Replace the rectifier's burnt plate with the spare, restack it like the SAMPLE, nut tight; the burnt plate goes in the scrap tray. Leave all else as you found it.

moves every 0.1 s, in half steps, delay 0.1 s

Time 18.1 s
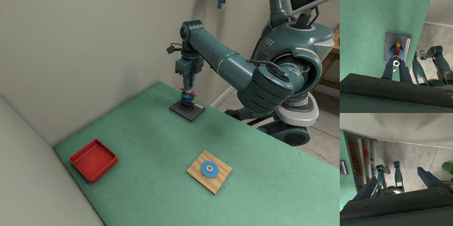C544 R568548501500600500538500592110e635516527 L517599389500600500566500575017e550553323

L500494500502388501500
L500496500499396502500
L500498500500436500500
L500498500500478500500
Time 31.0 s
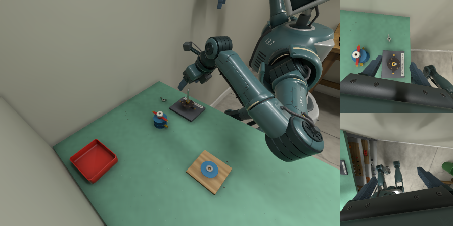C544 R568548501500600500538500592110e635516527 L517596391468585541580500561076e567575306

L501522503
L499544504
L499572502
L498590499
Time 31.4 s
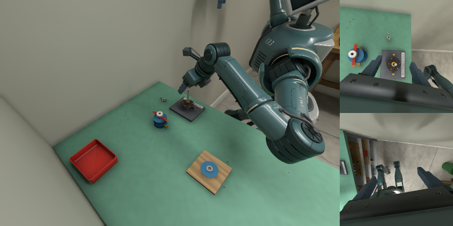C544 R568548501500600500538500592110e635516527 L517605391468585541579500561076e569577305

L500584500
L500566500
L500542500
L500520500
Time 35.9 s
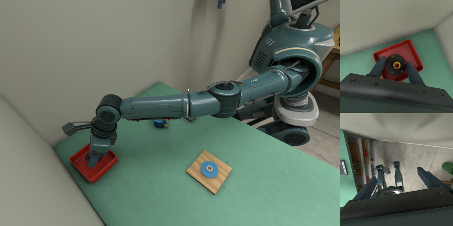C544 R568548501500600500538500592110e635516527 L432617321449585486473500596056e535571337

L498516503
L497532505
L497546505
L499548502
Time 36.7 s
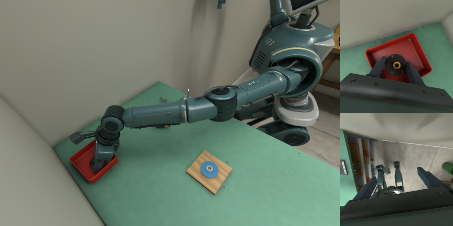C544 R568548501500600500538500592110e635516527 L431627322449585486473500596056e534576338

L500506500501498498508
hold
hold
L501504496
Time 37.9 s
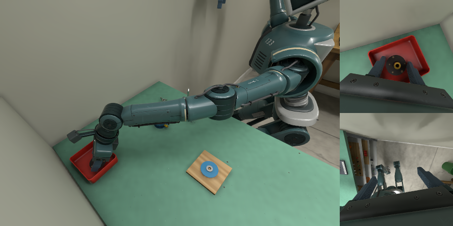C544 R568548501500600500538500592110e635516527 L431625322450585486473500596049e533575339

L500500500500500500460
L500500500500500500460
hold
hold
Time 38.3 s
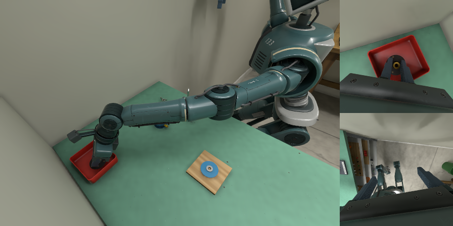C544 R568548501500600500538500592110e635516527 L431625322450585486473500596017e534575339

hold
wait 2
L500494500
L500484500
L500470500
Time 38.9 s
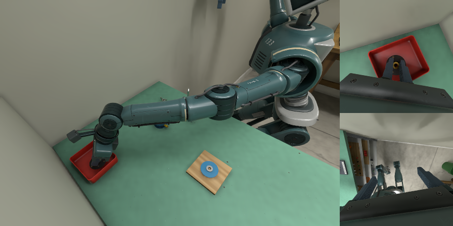C544 R568548501500600500538500592110e635516527 L431624322450585486473500596017e534574339

L503462499
L523466498e525474459
L547476495e549470425
L559484491e560480420
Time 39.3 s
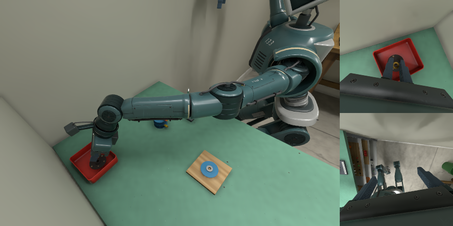C544 R568548501500600499538500592110e635516527 L435617321450585485473500596017e536571336

L576490490e570502415
L596496489e586518408
L609498488500500500500
L613498488
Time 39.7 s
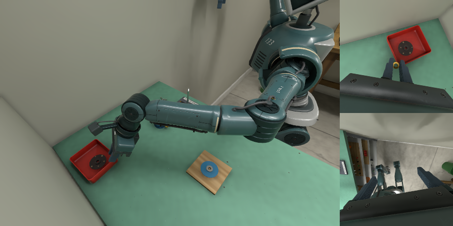C544 R568548501500600500538500592110e635516527 L453616320449585486473500596017e552570316

L613498488
L612500485e593554456
L612502485498498499500e590560465
L613502488
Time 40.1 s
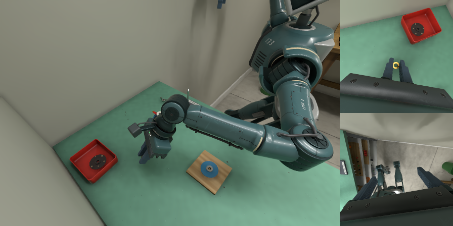C544 R568548501500600499538500592110e635516527 L478616318449585486473500596017e573580303

L613500488
L612500485
L612502485e597552499
L614502486e598550507
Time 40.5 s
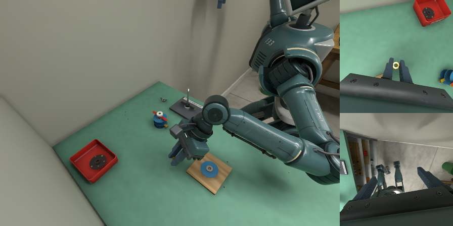C544 R568548501500600499538500592110e635516527 L505615315449585485472500596017e599595300

L607502486e597544513
L600504486e589538520
L576508490e571530520
L549510494e547518516
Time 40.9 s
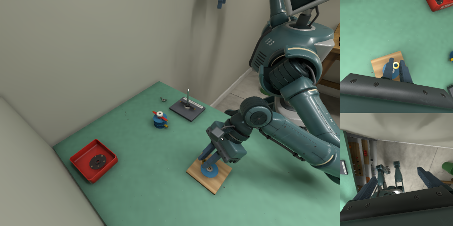C544 R568548501500600500538500592110e635516527 L524616314449585486472500596017e615602303

L524508496
L508504498
hold
hold
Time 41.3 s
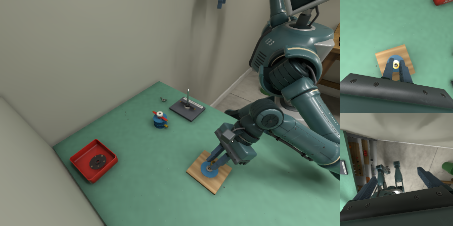C544 R568548501500600500538500592110e635516527 L529617313450585486473500596017e621605305

L496508502
L494518506
L495528504
L499532502
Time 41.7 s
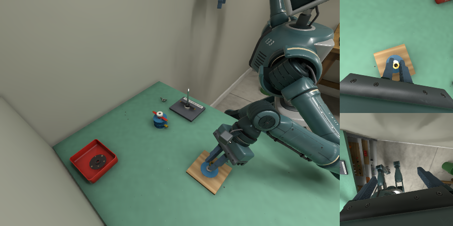C544 R568548501500600500538500592110e635516527 L528621314450585486472500596017e622605305

L500524500
L500512500
hold
L501502498500500500540
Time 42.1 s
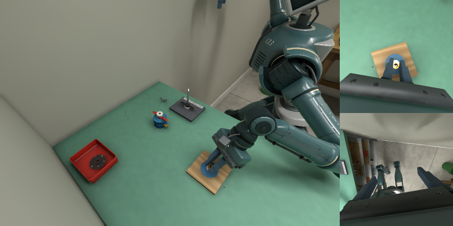C544 R568548501500600500538500592110e635516527 L528624314449585486473500596017e624606306

L501502498500500500540
L500500500500500500540
L500498500500500500535
hold
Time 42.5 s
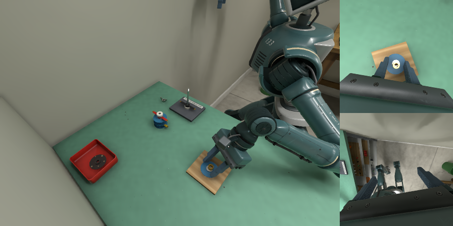C544 R568548501500600500538500592110e635516527 L528624314450585486473500596050e624606306

L500500500
hold
hold
L500502500
L497510501e498510503
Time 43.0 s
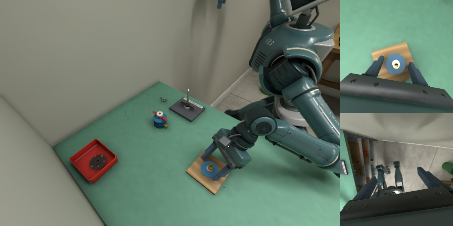C544 R568548501500600500538500592110e635516527 L528624314450585486473500596067e624606306

L497518501
L498512499
hold
hold
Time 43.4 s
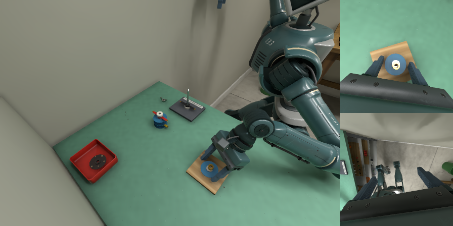C544 R568548501500600500538500592110e635516527 L528626314449585486473500596067e624607307

L500504500500500500482
hold
hold
hold
hold
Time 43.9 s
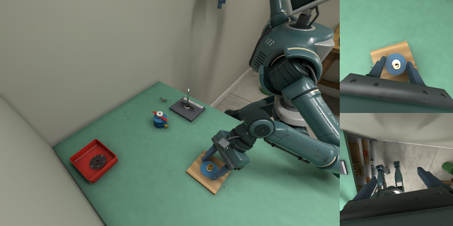C544 R568548501500600500538500592110e635516527 L528626314449585486473500596056e624607307

hold
L498490499
L500472500501502498490
L498444506500514500500
L497422515500528500500e470486487
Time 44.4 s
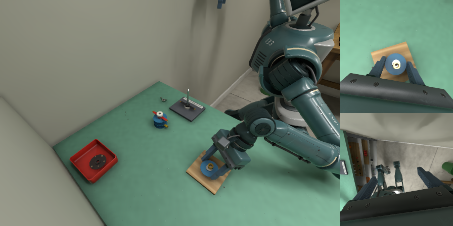C544 R568548501500600500538500592110e635517527 L528624314450585486473500596056e623606306

L495410533500536500500e453482484
L492410549500536500500e441474480
L490420570500536500500e434470481
L487434585500534500500e429468484
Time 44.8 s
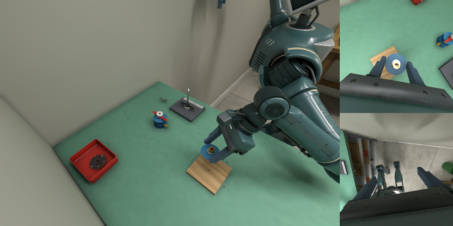C544 R568548501500600500538500592110e635516527 L526603322448585500500500600056e610600301

L484450597500536500500e427466488
L484466604500536500500e431464493
L484480609500534500500e433464497
L483490611500534500500e436460499
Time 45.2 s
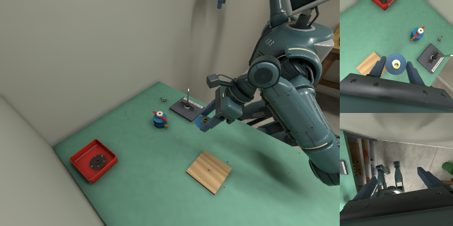C544 R568548501500600500538500592110e635516527 L523593344450585514526500596056e594592299

L485496610502536501500e436460506
L484498612502536501500e430460512
L485498610502536501500
L486500608500536500500
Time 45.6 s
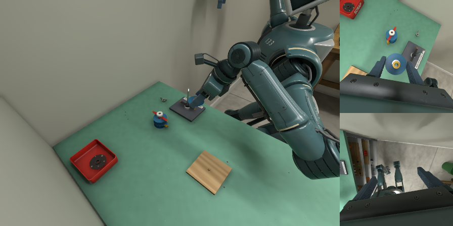C544 R568548501500600500538500592110e635516527 L519593368455585526551500586056e579582301

L487504599500534500500
L487508585502534501500
L493512558502536501500
L499512531502532501500
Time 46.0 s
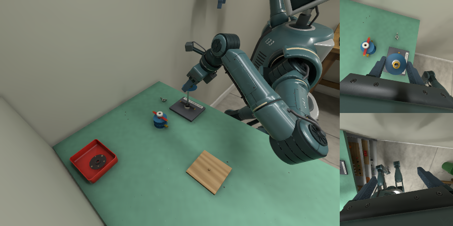C544 R568548501500600500538500592110e635516527 L517594387463586536569500572056e568576305

L500506512502520501500
hold
hold
hold
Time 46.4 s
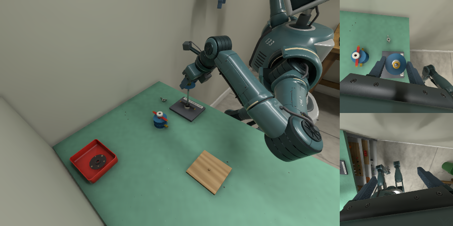C544 R568548501500600500538500592110e635516527 L516595391468585542580500560056e567575306

L501504498
L501508498
L501510498
L501510498
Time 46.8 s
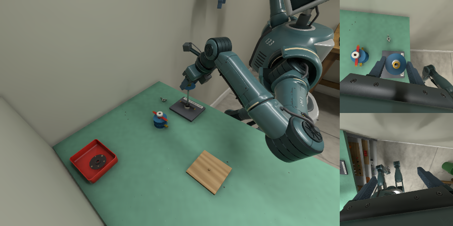C544 R568548501500600500538500592110e635516527 L517596391468585542580500560056e568575306

L500512500
L500512500
L500510500
L500510500
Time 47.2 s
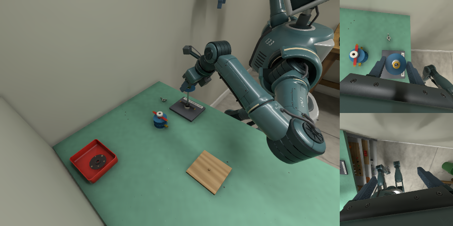C544 R568548501500600500538500592110e635516527 L517599391468585542580500560056e569576305

hold
L500502500
hold
hold
L498520499
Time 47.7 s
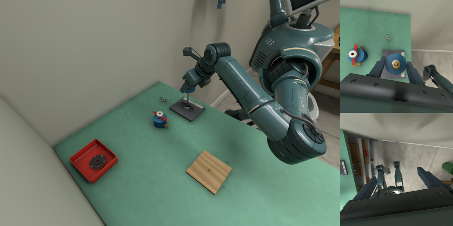C544 R568548501500600500538500592110e635516527 L517600391468585542580500560056e569576305

L498542499
L500562500
L500570500
L498566499
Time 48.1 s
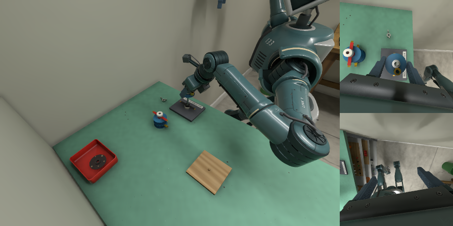C544 R568548501500600500538500592110e635516527 L517610391468585542580500560056e572578304

L498554499
L498534499
L497518501
hold
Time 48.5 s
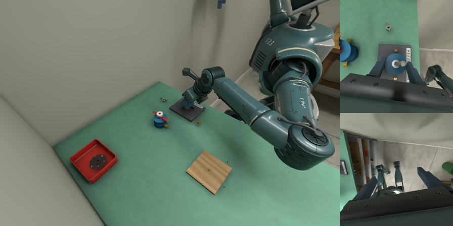C544 R568548501500600500538500592110e635516527 L517620391468585542580500560056e573579303

hold
hold
hold
L500500500
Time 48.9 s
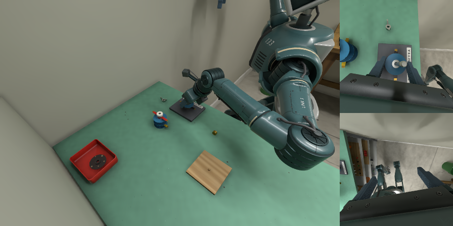C544 R568548501500600500538500592110e635516527 L517620391468585542580500560056e573579303

hold
hold
hold
L500500500500500500520
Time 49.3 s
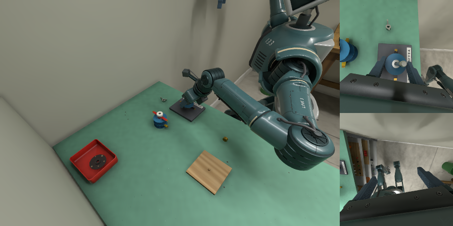C544 R568548501500600500538500592110e635516527 L517620391468585542580500560056e573579303

hold
hold
hold
L500496500
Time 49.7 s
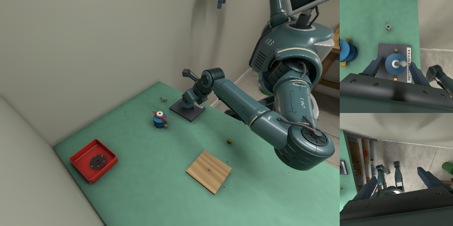C544 R568548501500600500538500592110e635516527 L517620391468585542580500560076e573579303

L498484499
L497464501498500499500
L499440502
L502422501
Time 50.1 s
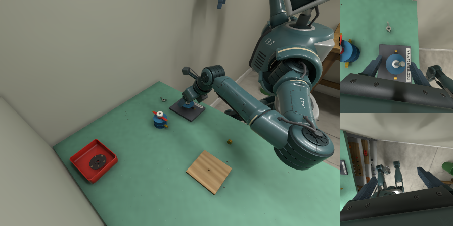C544 R568548501500600500538500592110e635516527 L516616391468585542580500560076e572578304

L502410501
L493414496498500499500
L468440476491500492500
L438468457481500485500
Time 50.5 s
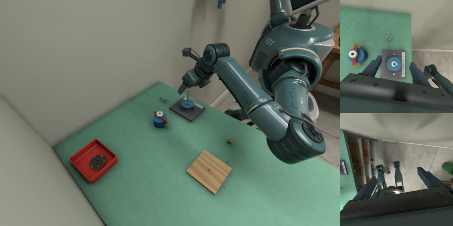C544 R568548501500600500538500592110e635516527 L516598390469586541580500560076e568576306

L422492447476500482500
L419510445476500482500
L419526445475500484500e460480531
L425542446475500484500
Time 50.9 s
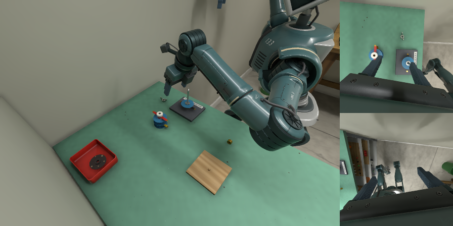C544 R568548501500600500538500592110e635516527 L501595379480594527580499560076e558571312

L437556454475500484500
L455568463475500484500
L477560477477500485500
L493542486478498486500
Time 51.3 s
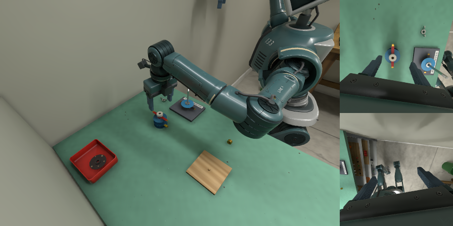C544 R568548501500600500538500592110e635516527 L488606369493599510580499560076e549569319

L499520494486498493500
hold
L502502501
hold
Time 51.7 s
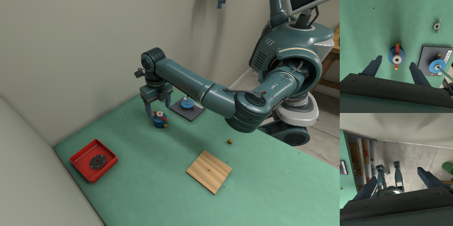C544 R568548501500600500538500592110e635516527 L487612367500600500579500561076e546569323

L500504500
L500516500
L501532503
L499554502
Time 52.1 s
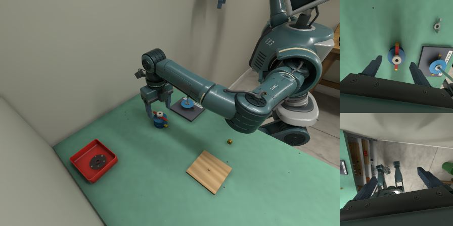C544 R568548501500600500538500592110e635516527 L487613368500600500579500561076e546569322

L498566499
L500564500
L500552500
L500532500
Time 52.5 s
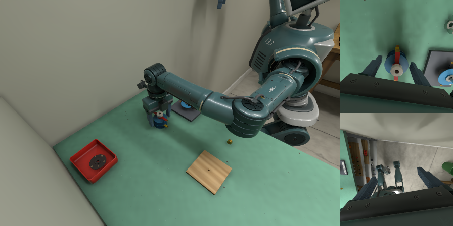C544 R568548501500600500538500592110e635516527 L487627368500600500579500561076e546573322

L500516500
hold
hold
L500502500500500500473
